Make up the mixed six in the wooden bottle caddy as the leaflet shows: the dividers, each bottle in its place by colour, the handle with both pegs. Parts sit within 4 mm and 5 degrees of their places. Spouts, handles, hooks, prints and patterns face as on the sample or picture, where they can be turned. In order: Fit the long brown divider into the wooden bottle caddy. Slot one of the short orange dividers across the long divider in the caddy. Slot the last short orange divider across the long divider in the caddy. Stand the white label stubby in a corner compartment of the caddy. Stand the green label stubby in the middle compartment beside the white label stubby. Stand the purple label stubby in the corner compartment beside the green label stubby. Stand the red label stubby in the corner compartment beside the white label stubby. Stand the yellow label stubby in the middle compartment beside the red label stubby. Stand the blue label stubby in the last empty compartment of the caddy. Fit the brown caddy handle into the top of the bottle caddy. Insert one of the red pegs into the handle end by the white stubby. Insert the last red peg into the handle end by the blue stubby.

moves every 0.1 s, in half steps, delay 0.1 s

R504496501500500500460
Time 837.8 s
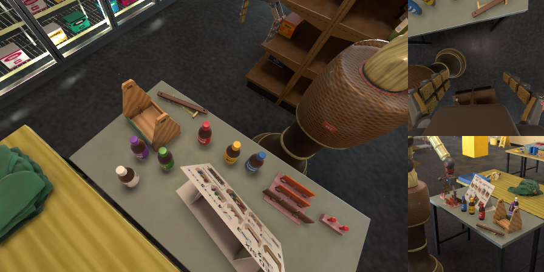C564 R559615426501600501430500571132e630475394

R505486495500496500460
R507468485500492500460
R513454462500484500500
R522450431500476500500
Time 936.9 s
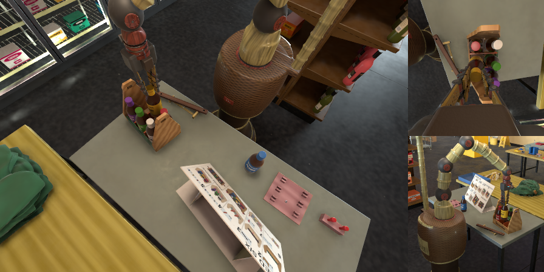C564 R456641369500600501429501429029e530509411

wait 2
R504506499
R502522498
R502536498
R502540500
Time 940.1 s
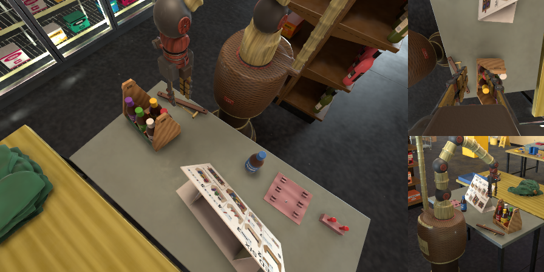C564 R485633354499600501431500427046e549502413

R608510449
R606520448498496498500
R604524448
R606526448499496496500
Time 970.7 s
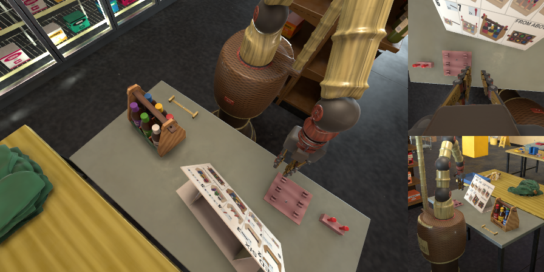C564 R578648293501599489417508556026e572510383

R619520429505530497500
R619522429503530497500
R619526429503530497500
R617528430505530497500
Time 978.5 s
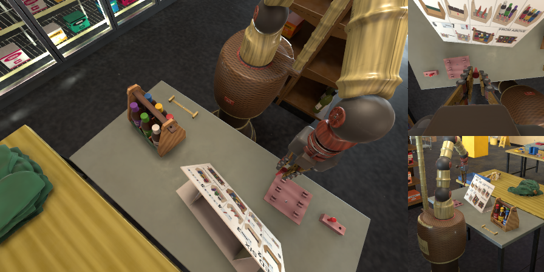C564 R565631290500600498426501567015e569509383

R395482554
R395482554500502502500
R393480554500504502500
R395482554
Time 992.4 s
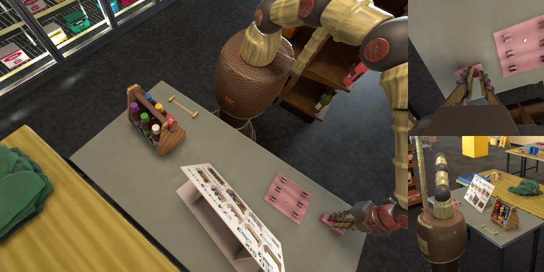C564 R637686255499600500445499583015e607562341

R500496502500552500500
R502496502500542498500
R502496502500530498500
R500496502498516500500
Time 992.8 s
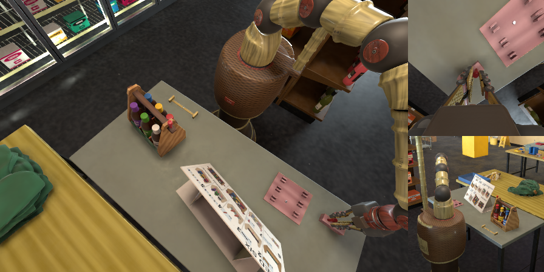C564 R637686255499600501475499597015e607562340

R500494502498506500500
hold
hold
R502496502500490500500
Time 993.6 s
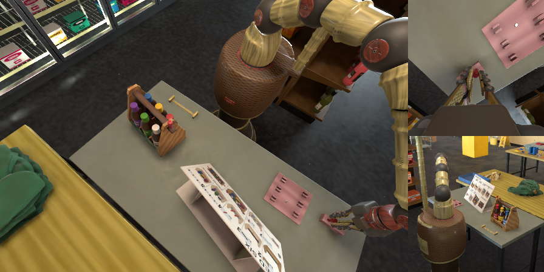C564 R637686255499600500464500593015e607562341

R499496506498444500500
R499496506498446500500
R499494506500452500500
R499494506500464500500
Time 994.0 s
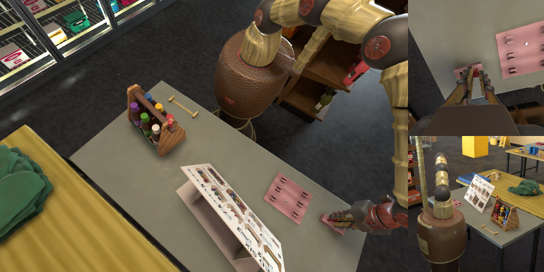C564 R637686255500600499432501573015e607561341

R499496504500476500500
R499496504500488500500
hold
hold
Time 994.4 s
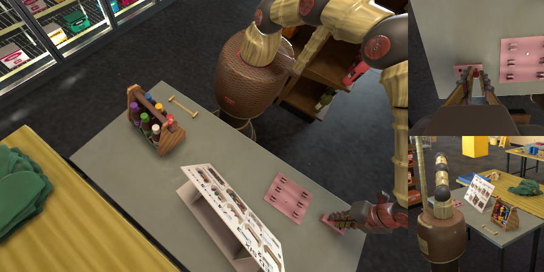C564 R637686255500600499422500562015e607561341

hold
hold
R499494504
hold
R499494504
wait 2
R499476504
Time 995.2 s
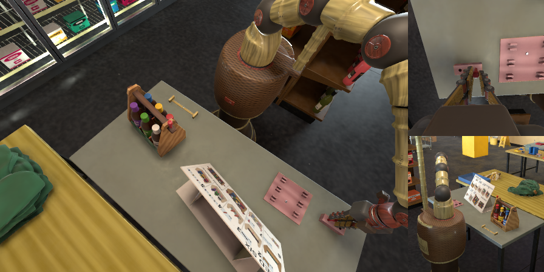C564 R637685255500600499422500562015e607560341

R494458507
R478448515
R454456530
R431460544
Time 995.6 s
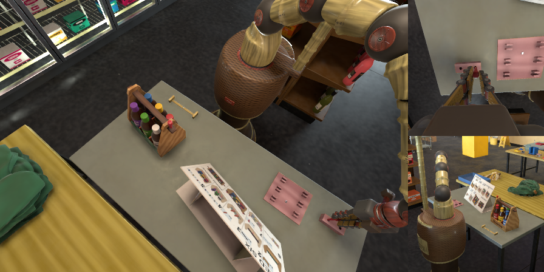C564 R636680256500600499422501562015e605555343

R414458552500502500500
R403460558
R402460560
R402462560502502502500
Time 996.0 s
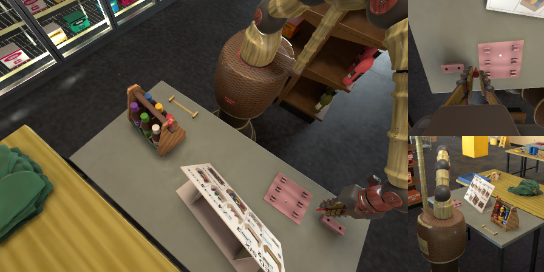C564 R620672266501600498422502563015e596541351

R402462560
R400464559502502502500
R400464559502502500500
R400464559502502500500
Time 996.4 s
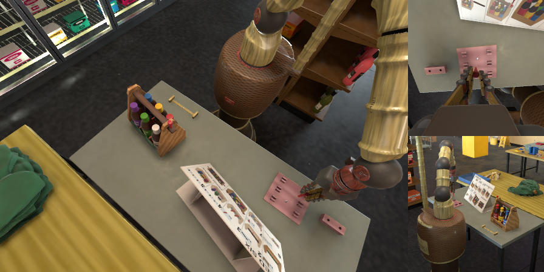C564 R600665278500600498423501564015e586529360

R402464560
R402466560502502502500
R400464559
R400464559
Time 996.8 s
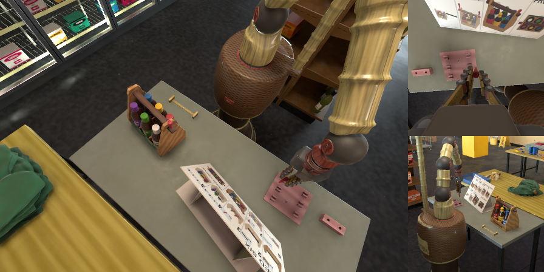C564 R581659290501600499424501565015e576520371

R400466559502502502500
R400466559
R400466559
R400464559502502500500
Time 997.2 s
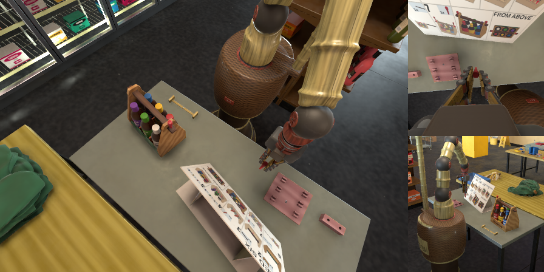C564 R563653300500600499425501566015e567513381

R400466559
R398466559
R398466559502502502500
R399464557
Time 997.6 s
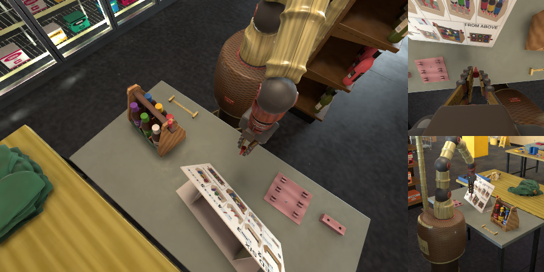C564 R541646314501600499425501566015e560508392

R400464559502502502500
R400466559
R400466559500502502500
R400466559
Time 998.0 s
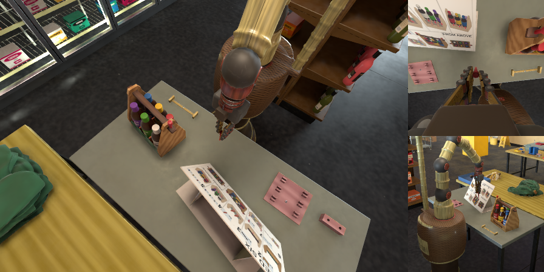C564 R521640326501600499426501567015e556505401

R398464559502502502500
R396466558
R396468558502502502500
R398470559
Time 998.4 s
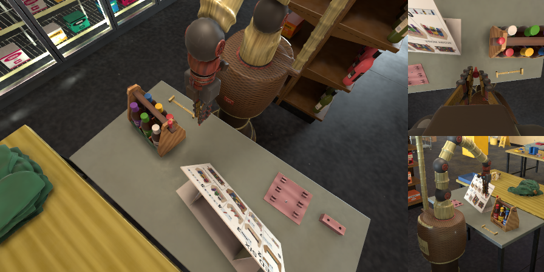C564 R502634338501600499427501568015e552503408

R398470561502502502500
R396470560
R396470558502502502500
R396472558
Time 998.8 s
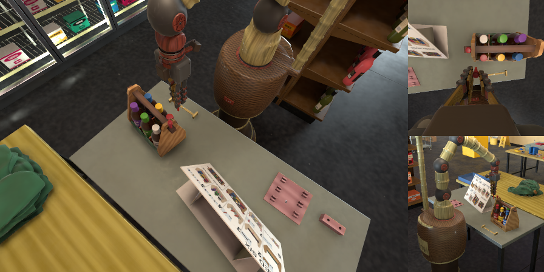C564 R484629348501600499428501569015e546503411

R396476560502502500500
R396478560
R394480558502502502500
R396486558
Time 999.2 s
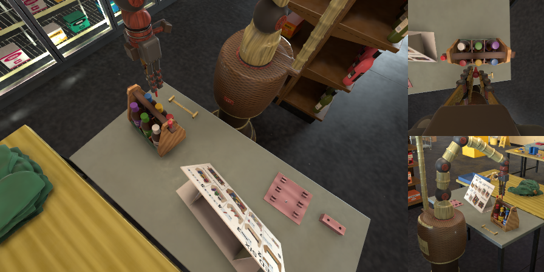C564 R461624362501600499429501570015e538504413

R396494558500502502500
R405510556
R415526550
R445536533
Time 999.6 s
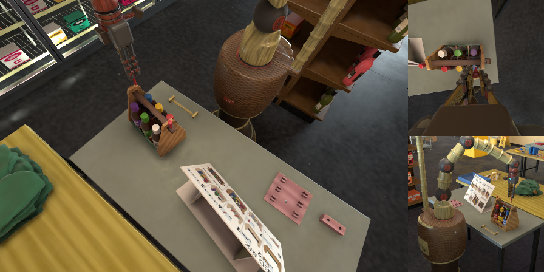C564 R441623374501600499429502571015e526508414

R472534516
R495520503
R502504500502500502500
hold
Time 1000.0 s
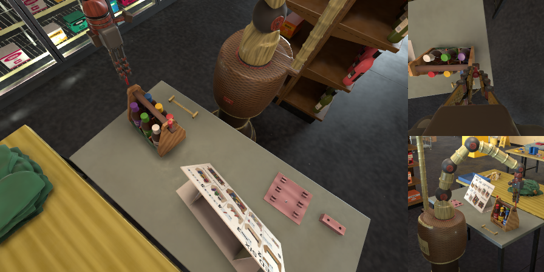C564 R433630379501600499430501571015e519512414

hold
hold
hold
R504496499
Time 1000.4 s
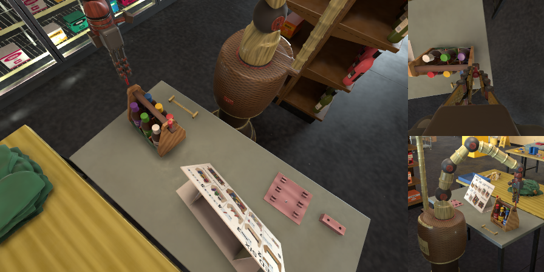C564 R433630379500600500430500571015e519512414

R507496497
R507496497
hold
hold
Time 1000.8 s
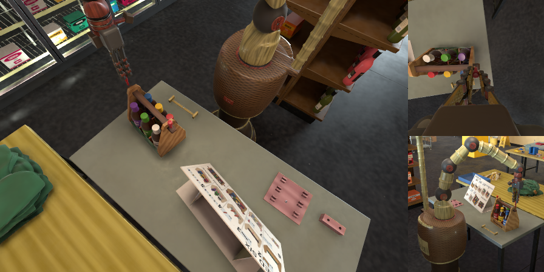C564 R433630378500600500430500571015e520512414

hold
R508504500
R512512501502500500500
R515520499
R512520501502500498500
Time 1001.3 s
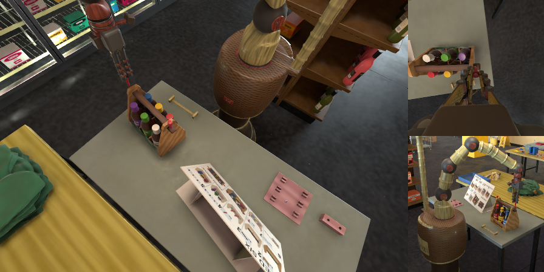C564 R434632378500600500429500571015e520512413

R508520500
R504516501
R502510500
hold
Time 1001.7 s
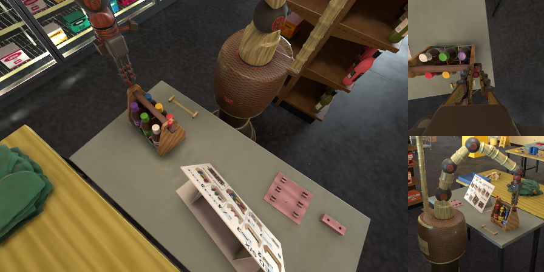C564 R435636378501600501429500571015e518513412

hold
hold
R504508501
R506518501
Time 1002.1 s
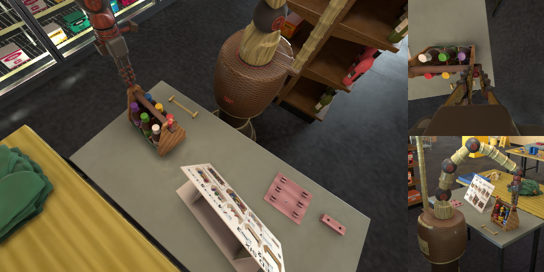C564 R435636378501600501429500571015e518513412

R506526501
R505528503
R505526503
R507522504
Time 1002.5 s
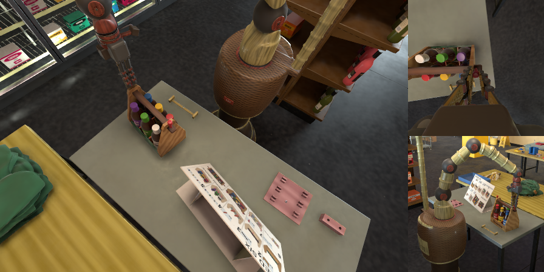C564 R435641378501600501429500571015e517514412

R507516504
hold
hold
R506504501
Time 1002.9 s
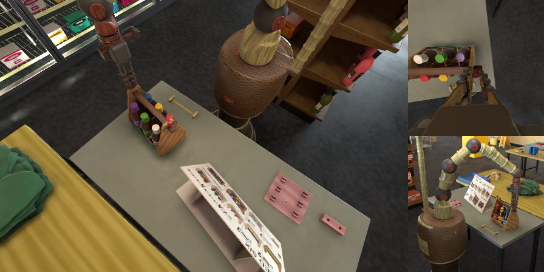C564 R435641378500600501429500571015e516515412

R504496501
R504494501
hold
hold
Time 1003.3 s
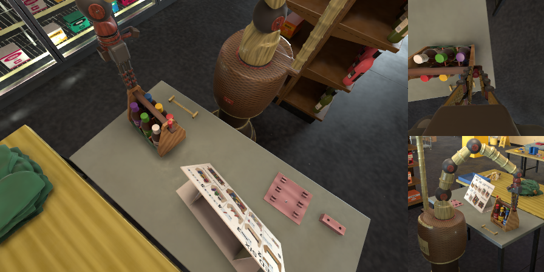C564 R435641378501600501429500571015e516515411

hold
hold
R504494501
hold
hold
R504496501
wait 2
R504498501
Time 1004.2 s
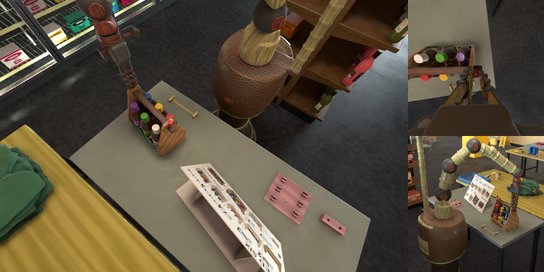C564 R435641378501600501429500571015e517515412

R504500501500500500519
R504502501
R504502501
hold
hold
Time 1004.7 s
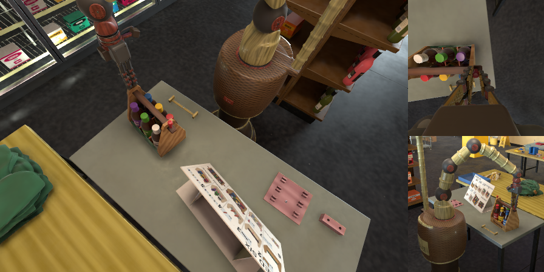C564 R435641378501600501429500571015e517515412

R502500500
hold
hold
hold
